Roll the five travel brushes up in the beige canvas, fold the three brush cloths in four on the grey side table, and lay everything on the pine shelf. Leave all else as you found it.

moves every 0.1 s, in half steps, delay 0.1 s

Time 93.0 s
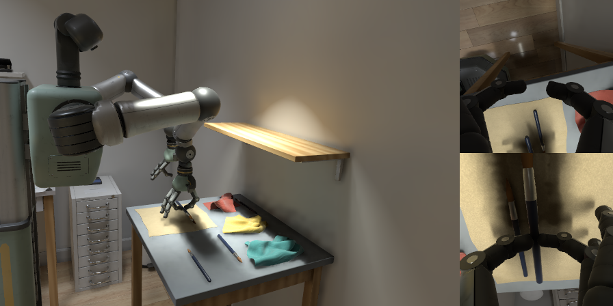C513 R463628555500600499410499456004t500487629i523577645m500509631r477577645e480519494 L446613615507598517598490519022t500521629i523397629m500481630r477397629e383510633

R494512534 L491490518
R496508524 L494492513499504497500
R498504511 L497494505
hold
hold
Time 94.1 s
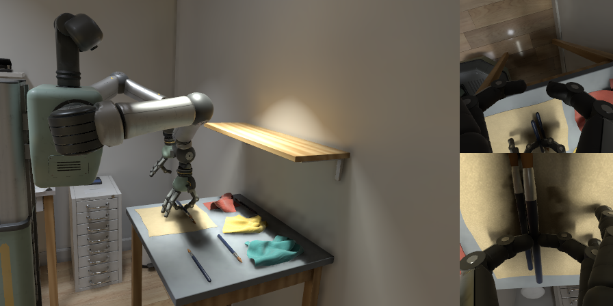C513 R462632564500600500410500456004t500487629i523577645m500509631r477577645e476523500 L444611620510598514598488514022t500521629i523397629m500481630r477397629e374512636

hold
R499502497
R499506497
R499508497
R499508497
R499508497
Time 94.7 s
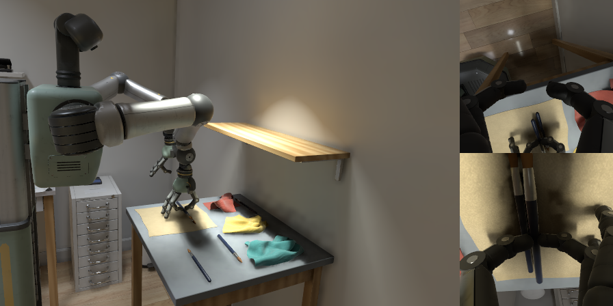C513 R463633564500600500410500456004t500487629i523577645m500509631r477577645e476524500 L444611620510598514598488514022t500521629i523397629m500481630r477397629e374512636

R501508498
R501508498
R499510497
R497498498
hold
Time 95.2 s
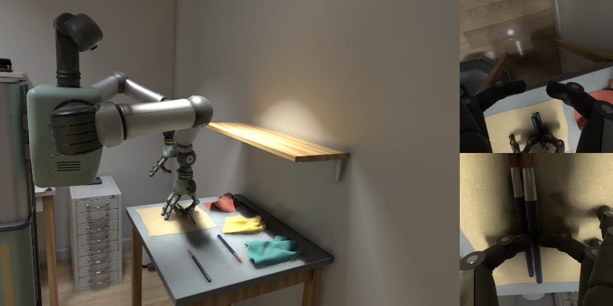C513 R463635564499600500410499456004t500487629i523579645m500509631r477579645e476526501 L444611620510598514598488514022t500521629i523397629m500481630r477397629e374512636

hold
R499498497
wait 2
Rt500503498i500501499m500494497r500501499
Rt500499499i500509495m500499498r500509495
Rt500494501i500514492m500507500r500514492
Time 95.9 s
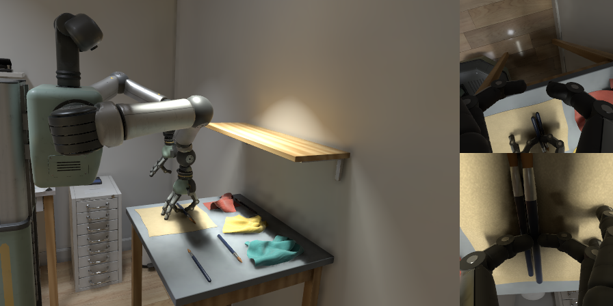C513 R463635564500600500410500456004t500487629i523578645m500509631r477578645e476526501 L444611620510598514598488514022t500521629i523397629m500481630r477397629e374512636

Rt500492500i500519489m500510500r500519489
Ri500517489m500510500r500517489
Ri500512491m500506501r500512491
hold
Rm500501500
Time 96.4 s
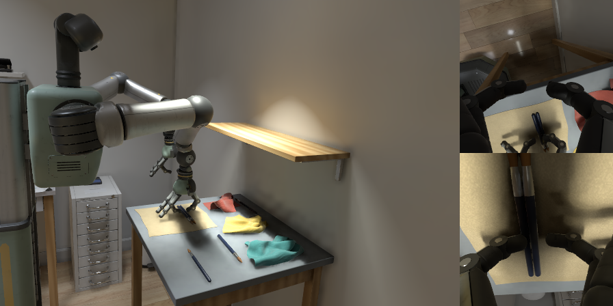C513 R463635564500600500410500456021t500480629i523600631m500519630r477600631e476526501 L444611620510598514598488514022t500521629i523397629m500481630r477397629e374512636

Rr500503497
hold
hold
Rr500503497
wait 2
R501480491
R508464481
R521462464
R531468449
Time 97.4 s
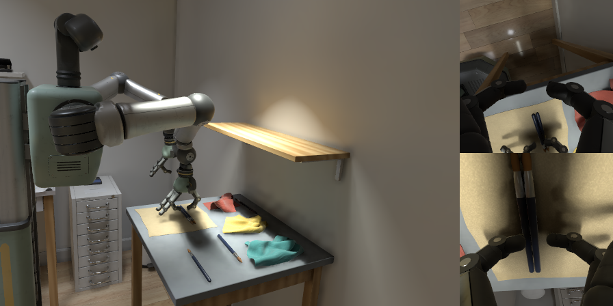C513 R464631563500600500410500456023t500479629i523602630m500519630r477600631e477523499 L444611620510598514598488514022t500521629i523397629m500481630r477397629e374512636

R541482441
R545492436499502502500
R545498436
R547496435
R545496436e521484447
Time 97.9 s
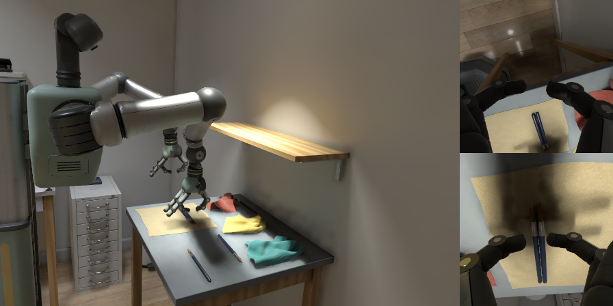C513 R474627547499600500410500457023t500479629i523602630m500519630r477600631e486518484 L444611620510598514598488514022t500521629i523397629m500481630r477397629e374512636

R545496436498502499500
R545498436
R545498436
R545498436
R546496434500502500500
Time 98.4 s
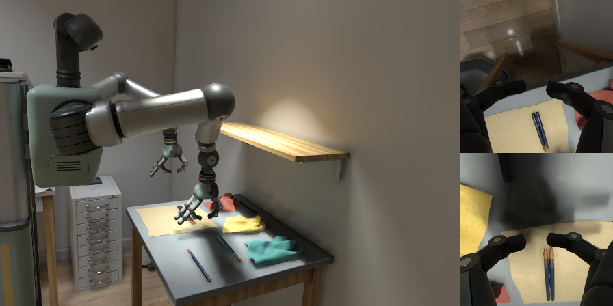C513 R487626531500600500409500457023t500479629i523602630m500519630r477600631e491515468 L444611620510598514598488514022t500521629i523397629m500481630r477397629e374512636

R545496436
R545498436
R543504438e505496453
R543510438e504502457
R537518448e508524455
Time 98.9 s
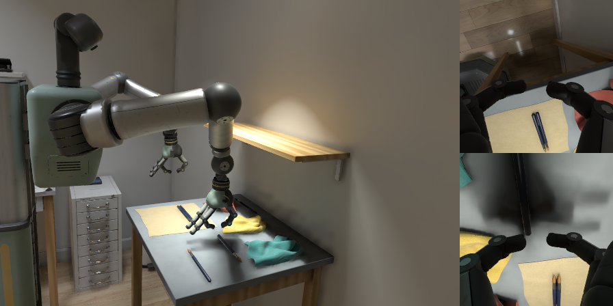C513 R499626514500600500409500458023t500479629i523602630m500519630r477600631e494514452 L444611620510598514598488514022t500521629i523397629m500481630r477397629e374512636

R532524454e508532462
R523522465498502499500e505526477
R516514475e503516488
R507506486e502508494
Re500500500
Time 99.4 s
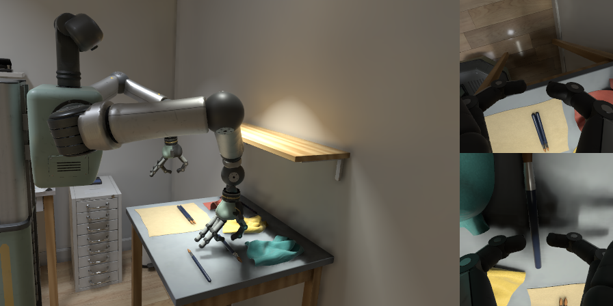C513 R508632503500600499409499459023t500479629i523602630m500519630r477600631e495519443 L444611620510598514598488514022t500521629i523397629m500481630r477397629e374512636

hold
hold
R498500499
R500504500
R500508500
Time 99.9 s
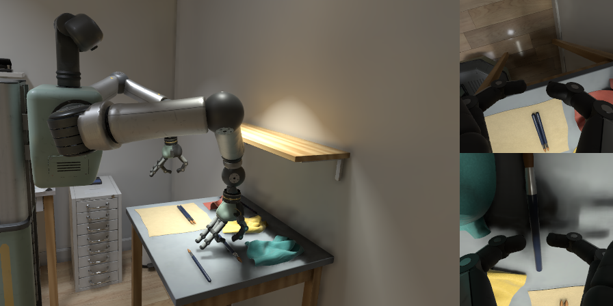C513 R508632503500600499409500459023t500479629i523602630m500519630r477600631e495519443 L444611620510598514598488514022t500521629i523397629m500481630r477397629e374512636

R501510498502498501500
R501510498
R498510499
R498510499501500498500
R500510500
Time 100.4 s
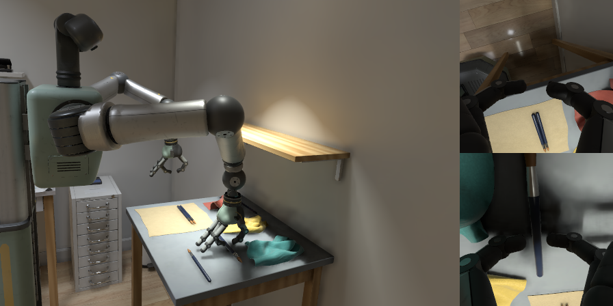C513 R508635503500600500409500458023t500479629i523602630m500519630r477600631e496521443 L444611620510598514598488514022t500521629i523397629m500481630r477397629e374512636

R498510499e503518499
R498510499500498500500e504526498
R499510497e503520499
R499510497e502514501
R498510499
